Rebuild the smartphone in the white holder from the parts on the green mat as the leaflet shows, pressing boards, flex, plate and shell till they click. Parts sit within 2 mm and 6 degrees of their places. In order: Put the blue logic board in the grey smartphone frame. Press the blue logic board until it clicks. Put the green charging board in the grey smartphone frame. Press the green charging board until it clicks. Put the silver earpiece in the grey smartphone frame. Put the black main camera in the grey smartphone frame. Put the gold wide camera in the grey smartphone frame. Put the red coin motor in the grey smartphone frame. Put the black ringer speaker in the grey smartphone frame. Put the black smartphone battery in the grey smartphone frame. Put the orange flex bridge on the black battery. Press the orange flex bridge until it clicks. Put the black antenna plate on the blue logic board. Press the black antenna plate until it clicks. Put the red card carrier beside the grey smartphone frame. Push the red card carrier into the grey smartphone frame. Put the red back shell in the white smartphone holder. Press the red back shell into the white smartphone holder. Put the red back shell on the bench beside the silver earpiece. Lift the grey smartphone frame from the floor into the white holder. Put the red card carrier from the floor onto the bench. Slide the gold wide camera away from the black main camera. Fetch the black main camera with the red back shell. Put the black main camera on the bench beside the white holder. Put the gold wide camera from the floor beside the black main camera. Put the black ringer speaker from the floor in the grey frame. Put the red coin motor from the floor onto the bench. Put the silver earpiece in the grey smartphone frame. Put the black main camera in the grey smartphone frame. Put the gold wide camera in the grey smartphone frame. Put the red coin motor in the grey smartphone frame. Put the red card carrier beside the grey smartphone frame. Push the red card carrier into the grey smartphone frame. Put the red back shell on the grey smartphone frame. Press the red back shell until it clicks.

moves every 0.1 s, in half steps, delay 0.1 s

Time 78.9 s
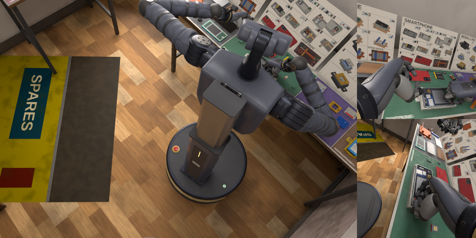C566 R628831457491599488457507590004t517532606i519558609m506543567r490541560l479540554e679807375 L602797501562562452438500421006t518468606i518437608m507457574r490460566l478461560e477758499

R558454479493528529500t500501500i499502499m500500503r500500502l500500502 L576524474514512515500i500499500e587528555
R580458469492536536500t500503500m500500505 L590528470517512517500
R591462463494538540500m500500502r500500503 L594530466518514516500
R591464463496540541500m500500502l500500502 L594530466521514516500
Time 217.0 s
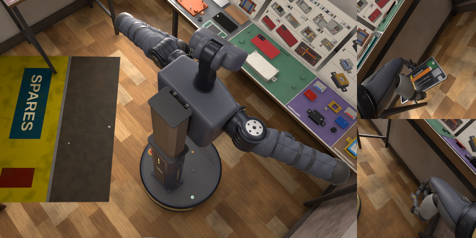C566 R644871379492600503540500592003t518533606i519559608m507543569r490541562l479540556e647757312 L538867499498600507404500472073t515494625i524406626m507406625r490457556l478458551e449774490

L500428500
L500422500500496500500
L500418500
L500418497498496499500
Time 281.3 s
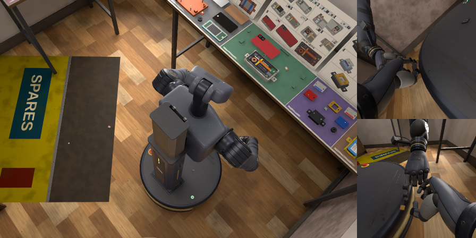C566 R586967410441576474455496589013t517529606i517570608m507543575r490540566l479539560e606877353 L573972420513598483442521578000t532422594i529390622m505460564r490462558l478462557e519866476

R501500498i500496500 L499500504
Ri501495499 Ll500500499
hold
hold
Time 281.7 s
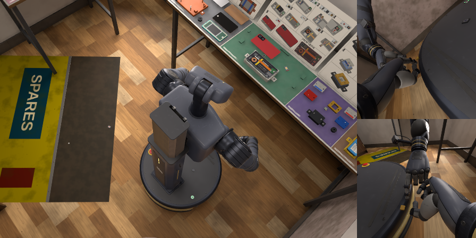C566 R586967410441576474455496589011t517529606i517566608m507543575r490540566l479539560e606877353 L572972421513598484441521578000t532422594i529390622m505460564r490462558l478461556e519865477

Ri500499500 L500488497l500501499
L501476493
L503478484
L507490474l500500499
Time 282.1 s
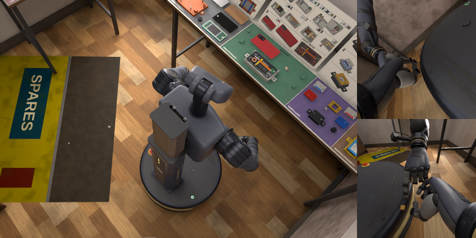C566 R586967410441576474455496589010t517529606i518565608m507543575r490540566l479539560e606877353 L572969420513598484441520578000t532422594i529390622m505460564r490462558l478462555e518864478

L509494468
L507496471
L504498480
Ll501500500
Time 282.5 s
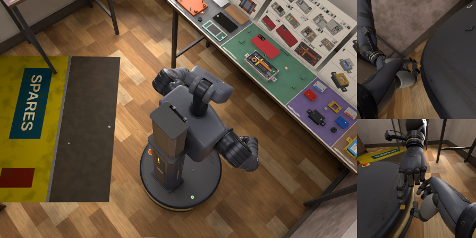C566 R586967410441576474455496589010t517529606i518564608m507543575r490540566l479539560e606877353 L574968414513598484440521578000t532422594i529390622m505460564r490462558l478462554e519865477

hold
hold
hold
Re509502492 Ll500500501
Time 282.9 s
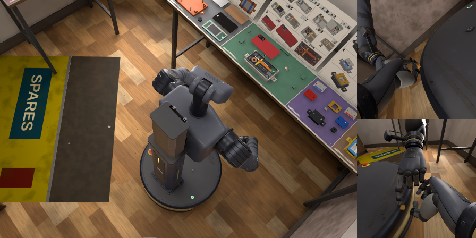C566 R586967410441576474455496589010t517529606i518565608m507543575r490540566l479539560e606877353 L574968414513598484441521578000t532422594i529390622m505460564r490462558l479462554e519865477

R500498500e513508482 Le499506510
Re514518472 L500498500e498508517
Re515524468 Le499512523
Re516528466 Le497514524
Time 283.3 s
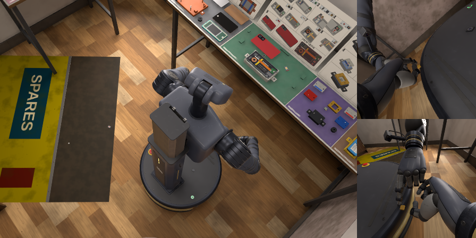C566 R586967410441577474455496589010t517529606i518565608m507543575r490540566l479539560e608878350 L574968414513598484441521578000t532422594i529390622m505460564r490462558l478462555e519866478

Re518530465 Le499516526
Re516530466 Le500516524
Re515530471 Le500516524
Re515528474 L500500500e500516521
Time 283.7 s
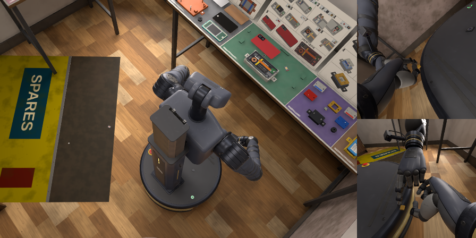C566 R586967410441577474455496589010t517529606i518565608m507543575r490540566l479539560e611885342 L574968414513598484441521578000t532422594i529390622m505460564r490462558l478462555e519870484

Re514526478 Le501516520
R500500500e512522484 Le502512515
Re508518488 L500502500l499500500e501510511
R500502500 Le500508506
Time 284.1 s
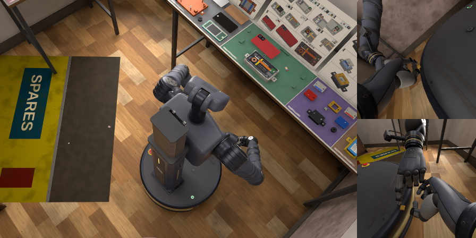C566 R586967410441577474455496589010t517529606i518565608m507543575r490540566l479539560e614890337 L574968414513598484441521578000t532422594i529390622m505460564r490462558l478462555e518873488

Ll500500499
hold
hold
hold
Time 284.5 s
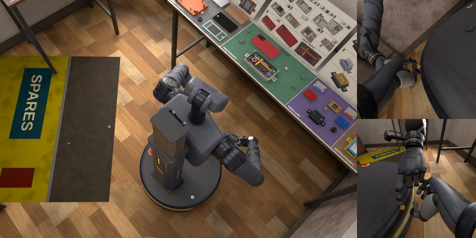C566 R586967410441576474455496589010t517529606i518565608m507543575r490540566l479539560e615892337 L574968414513598484441521578000t532422594i529390622m505460564r490462558l478462554e518874489

L502514501
L503524500
L503522500500498500500l500500501
L500518503
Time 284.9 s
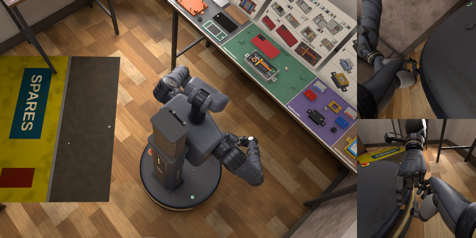C566 R586968409441576473455497589010t517529606i518564608m507543575r490540566l479539560e615892337 L574971413513598483441521578000t532422594i529390622m505460564r490462558l478463554e519875487

Ri500501500
hold
hold
hold
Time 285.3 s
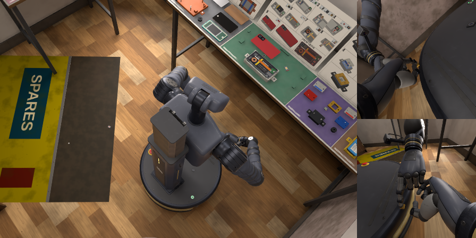C566 R586968409441576473455498589010t517529606i518564608m507543575r490540566l479539560e615892337 L575971413515598484441522578000t532422594i529390622m505460564r490462558l478463554e517877487

L493496499
L488484492498496506500
Ri500501500 L486482485496484505500
L485486481497470503500e420538482
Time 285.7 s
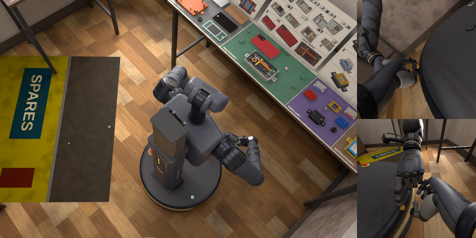C566 R586967410441576473455496589010t517529606i518565608m507543575r490540566l479539560e615892337 L573969412514598484438521576000t532422594i529390622m505460564r490462558l478462555e516876487

L480492480499456502500
R499500502i500499500 L483498480500446500500
R498496509500496500500 L480504483500440500500
R495492514500494503500 L480504483500440500500
